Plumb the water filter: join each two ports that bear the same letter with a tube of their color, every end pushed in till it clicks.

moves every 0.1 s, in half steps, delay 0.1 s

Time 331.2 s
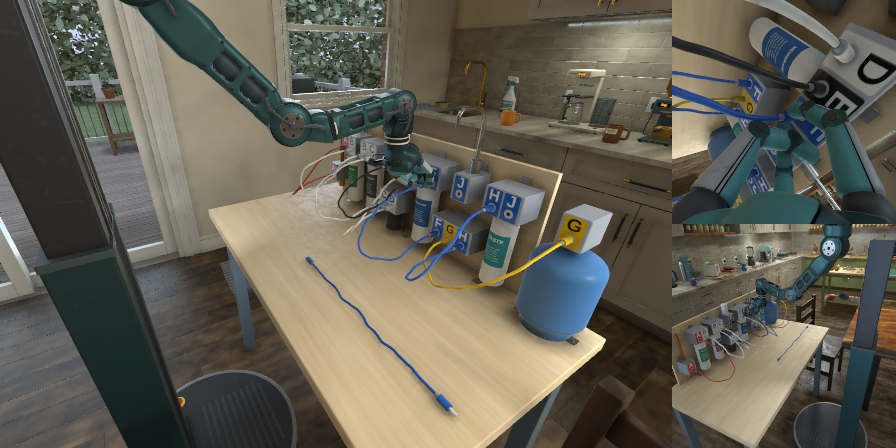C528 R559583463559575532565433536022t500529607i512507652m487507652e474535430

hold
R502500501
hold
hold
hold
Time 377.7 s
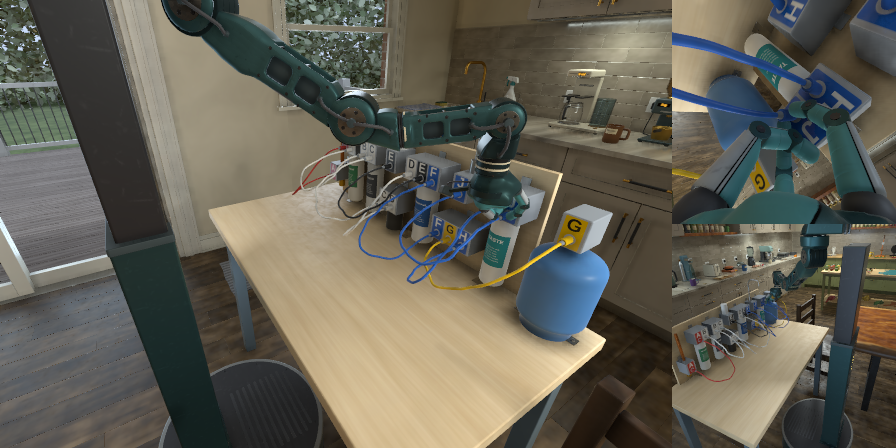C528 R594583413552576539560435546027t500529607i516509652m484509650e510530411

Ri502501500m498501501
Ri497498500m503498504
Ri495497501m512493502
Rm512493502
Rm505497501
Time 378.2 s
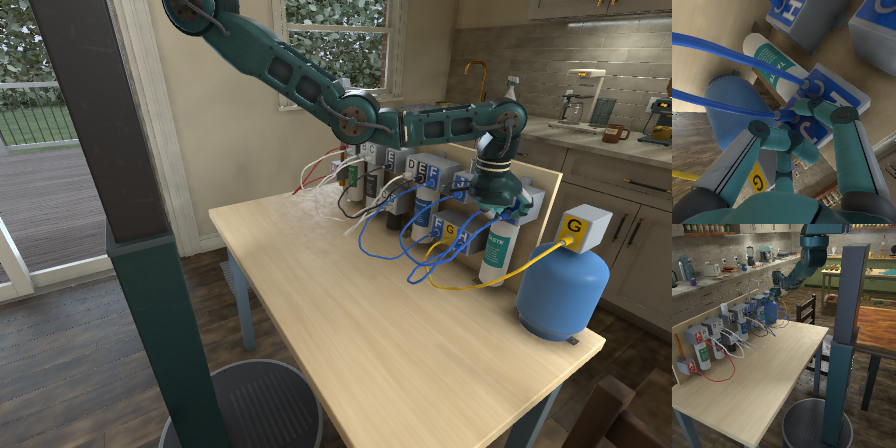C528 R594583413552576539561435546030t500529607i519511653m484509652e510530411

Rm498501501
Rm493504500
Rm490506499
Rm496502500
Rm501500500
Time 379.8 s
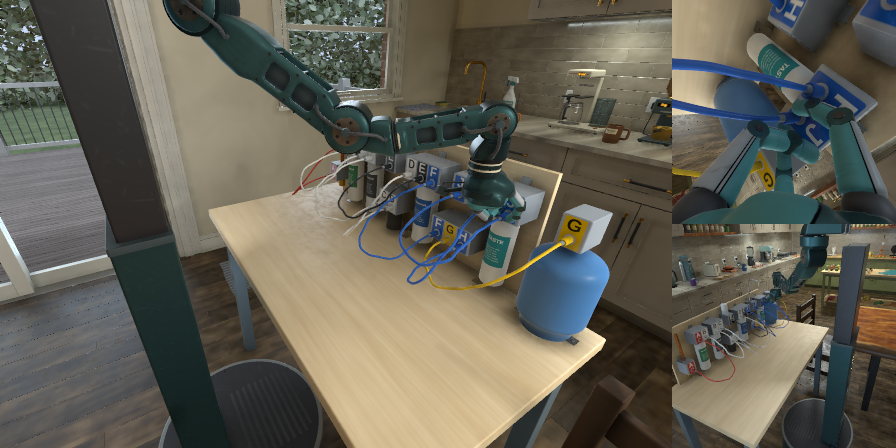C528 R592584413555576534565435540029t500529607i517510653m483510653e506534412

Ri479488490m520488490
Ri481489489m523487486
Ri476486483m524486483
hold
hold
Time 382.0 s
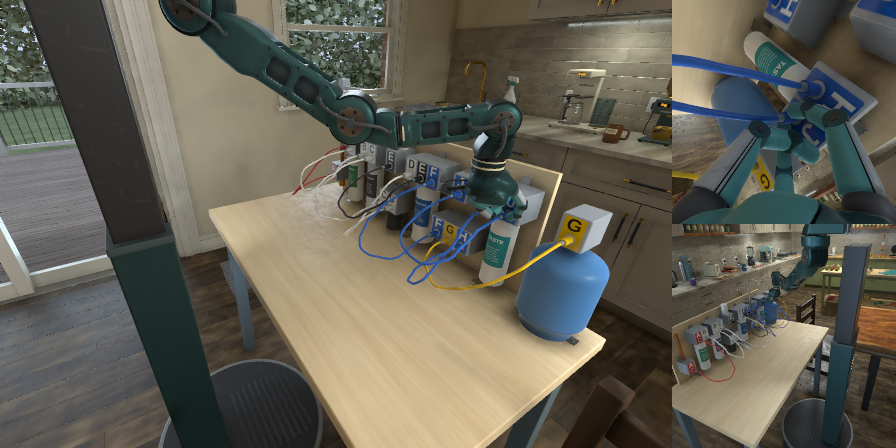C528 R594584414555577534565436540021t500529607i512507651m488507651e510530413

R522502510
R522502512
R519502513
R514502510
R507502506
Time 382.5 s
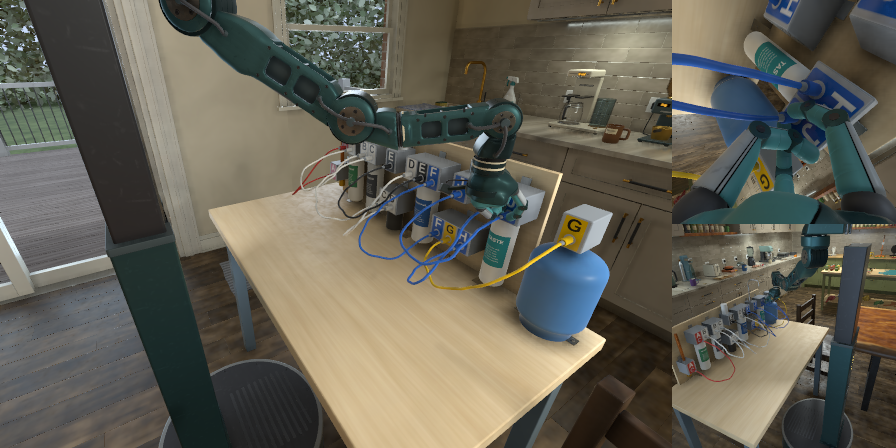C528 R594584414555576534565436540021t500529607i512507651m488507651e509530413

R501502502
R496502499
R494502498500500500500
hold
hold
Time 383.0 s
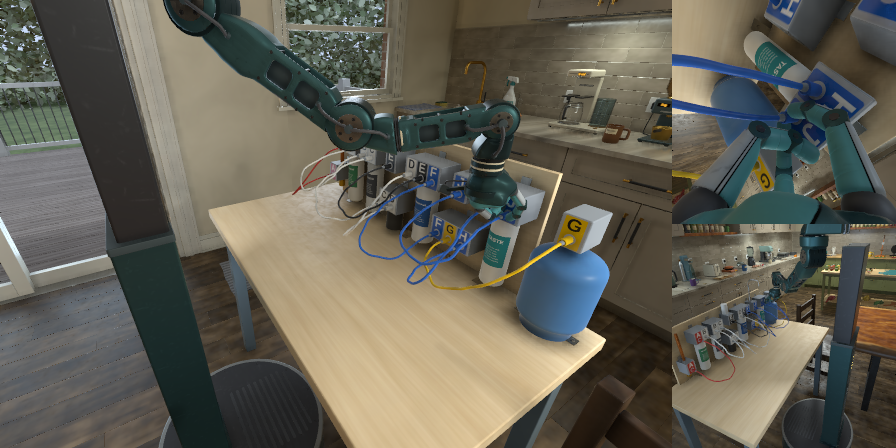C528 R593584414555576534565435540022t500529607i512507651m487507651e508533413

Ri495497497m505497497
Ri507504500m493504500
Ri510506499m491505499
Ri511506498m490506498
Ri503502501m497502500
Ri497498502m503498502
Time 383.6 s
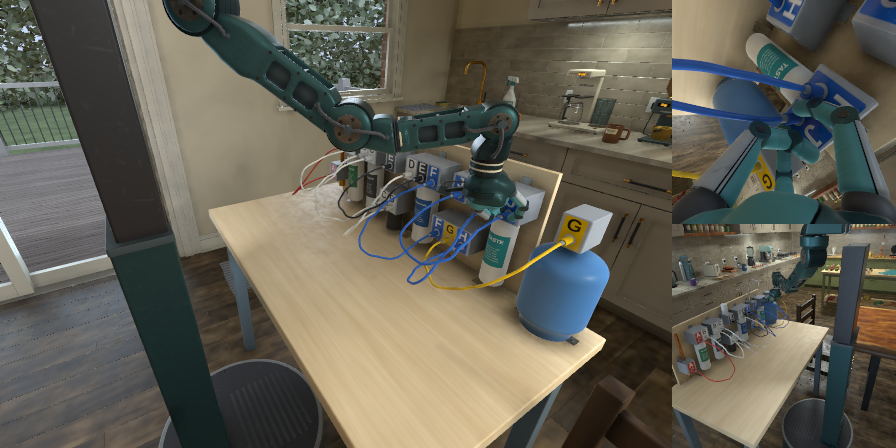C528 R592584413555576534565435540036t500529607i521512650m478513650e507533413

Ri494497502m506496502
Ri495497501
hold
Rm502499500
hold
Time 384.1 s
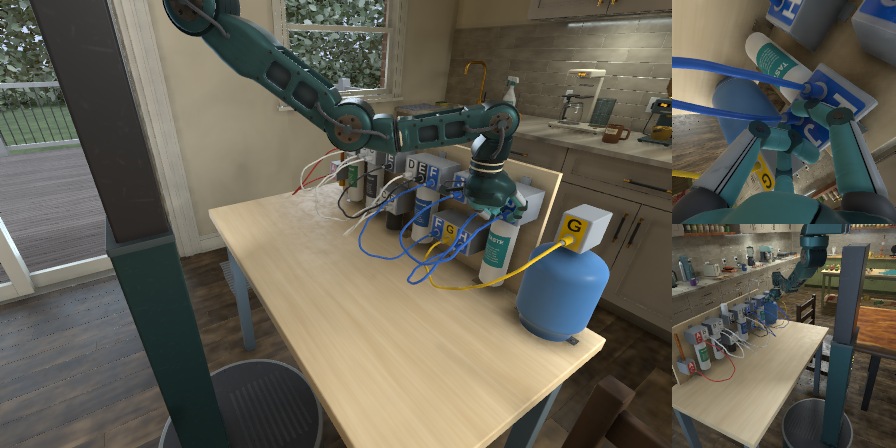C528 R593584413555576534565435540027t500529607i516509652m484509652e507533413

hold
R491474494
R478452482
R463456451503500497500
R449480425505500495500
R444500407506500493500
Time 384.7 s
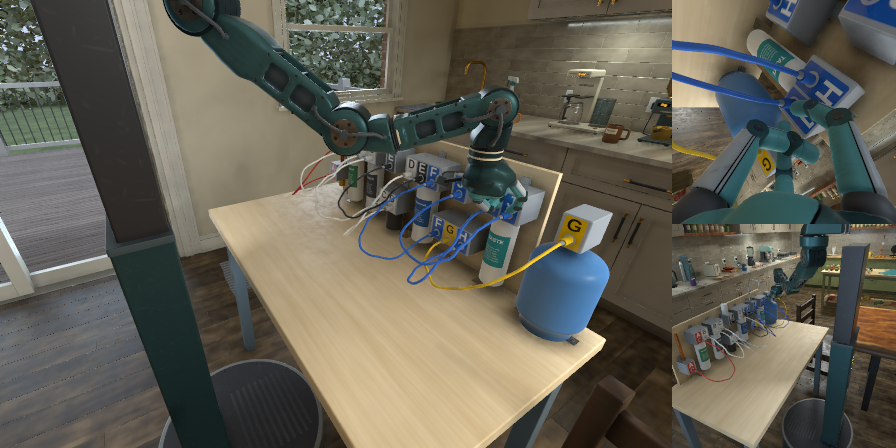C528 R588577407556575534564434539027t500529607i516509652m484509652e503538408

R442512404505500495500
R439524410503500497500
R437532417
R441532425501500498500
R449528433
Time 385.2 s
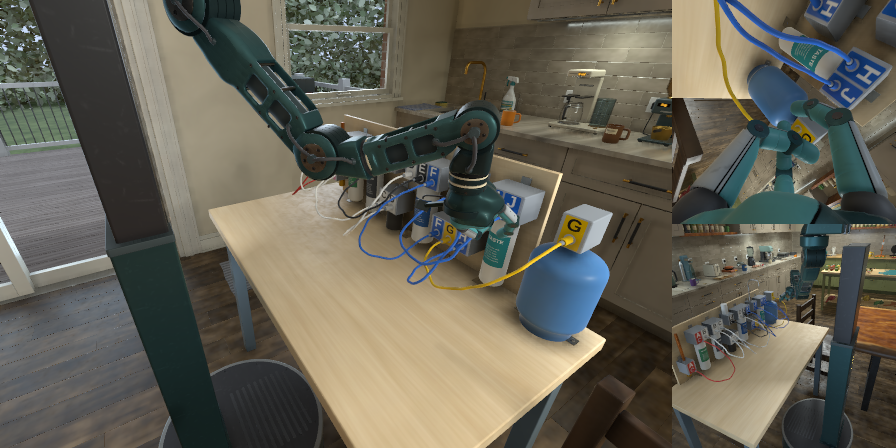C528 R571582382559572537561430537027t500529607i516509652m484509652e491545397

R462522447498500499500
R473516462
R485510479
R494504490
hold
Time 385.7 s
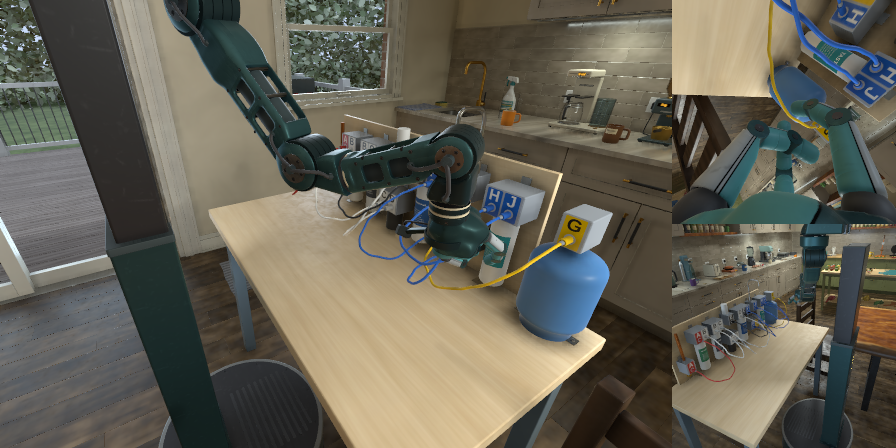C528 R564586373559572537561430537027t500529607i516509652m484509652e487546394

hold
hold
R500500500
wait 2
R499500502
hold
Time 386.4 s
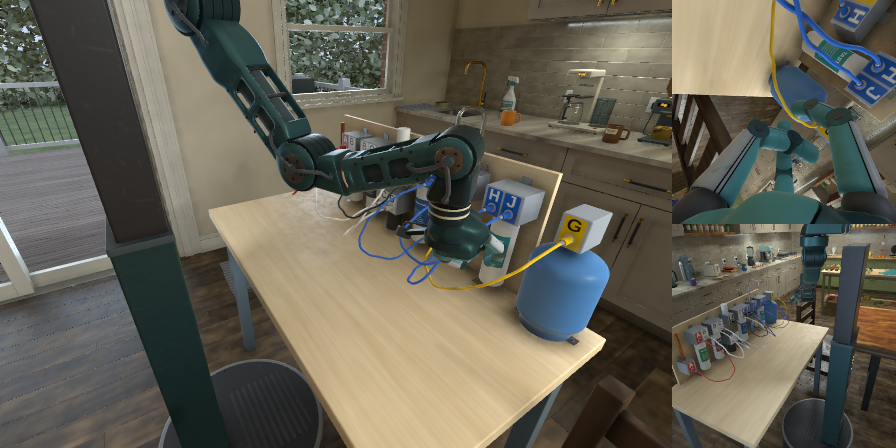C528 R564586373559572536561431538027t500529607i516509652m484509652e487546394

hold
hold
hold
hold
hold
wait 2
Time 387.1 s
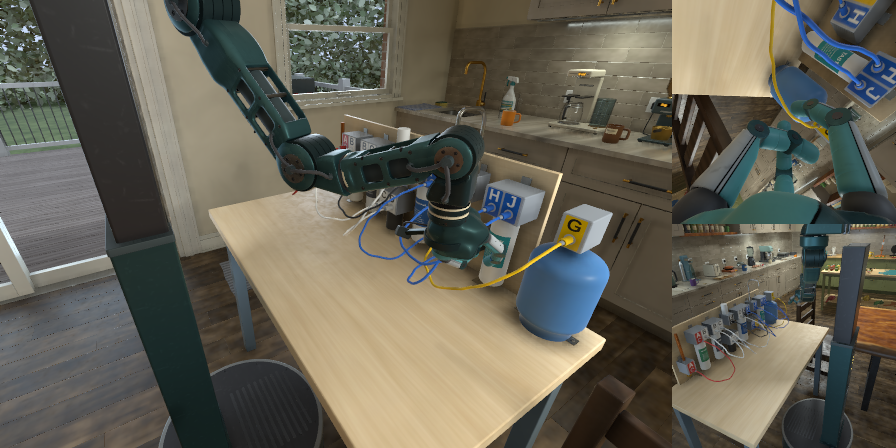C528 R564586373559572536561431538027t500529607i516509652m484509652e487546394

hold
hold
hold
hold
hold
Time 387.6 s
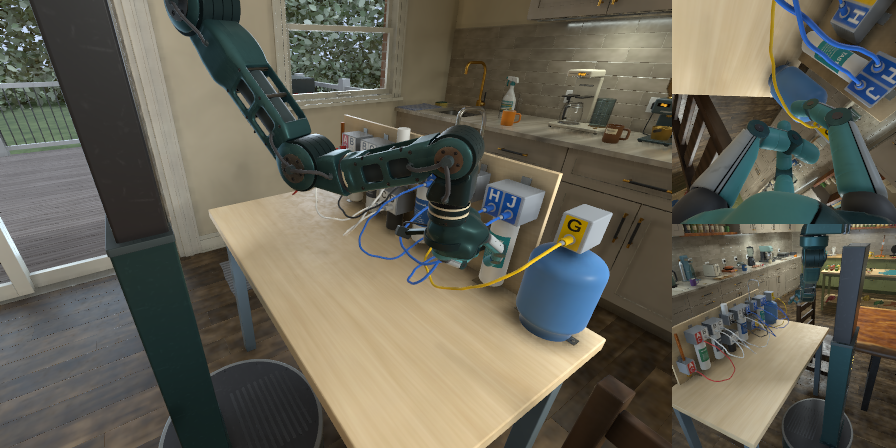C528 R564586373559572536561430538027t500529607i516509652m484509652e487546394

done
